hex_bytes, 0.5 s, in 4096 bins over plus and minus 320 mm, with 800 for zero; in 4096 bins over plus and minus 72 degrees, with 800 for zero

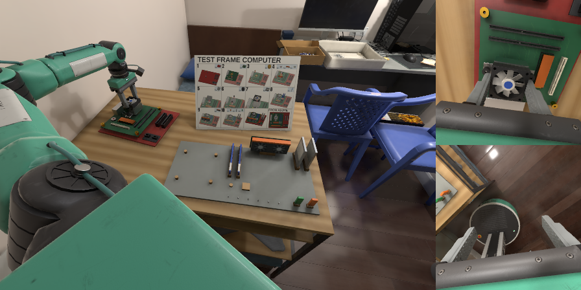R 431 291 66, 0 100 0, 77 0 -64, 110. L -388 485 718, -1 100 0, -34 0 -94, 57. Base. Head 40 47. Camera 575, 0 73 68, 100 0 0

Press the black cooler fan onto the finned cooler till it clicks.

8008008008008008000007FE803836800800800932800800800800800
